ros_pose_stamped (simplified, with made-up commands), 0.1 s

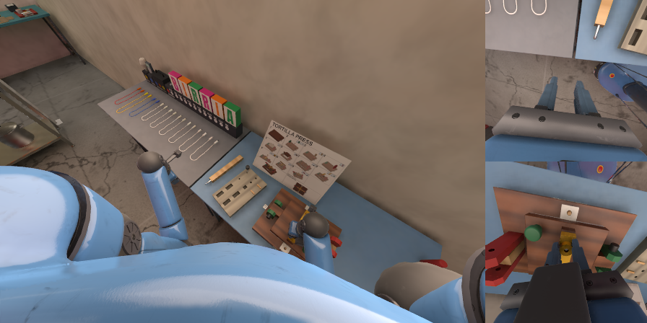R 234 -193 124, 0 -1 -100, 18 98 -1, 24. L 382 382 198, 21 11 -97, -58 -79 -22, 34. Base. Camera 99 11 870, 53 8 -84, 16 -99 0
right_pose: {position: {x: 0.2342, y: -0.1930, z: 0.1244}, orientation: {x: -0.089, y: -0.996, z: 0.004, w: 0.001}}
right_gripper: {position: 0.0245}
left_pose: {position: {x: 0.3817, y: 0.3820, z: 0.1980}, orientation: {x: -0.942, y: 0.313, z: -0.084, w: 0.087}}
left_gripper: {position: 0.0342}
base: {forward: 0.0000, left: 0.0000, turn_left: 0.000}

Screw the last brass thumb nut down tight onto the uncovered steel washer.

right_pose: {position: {x: 0.2343, y: -0.1930, z: 0.1251}, orientation: {x: -0.303, y: -0.953, z: 0.003, w: -0.002}}
right_gripper: {position: 0.0000}
base: {forward: 0.0001, left: 0.0000, turn_left: 0.000}
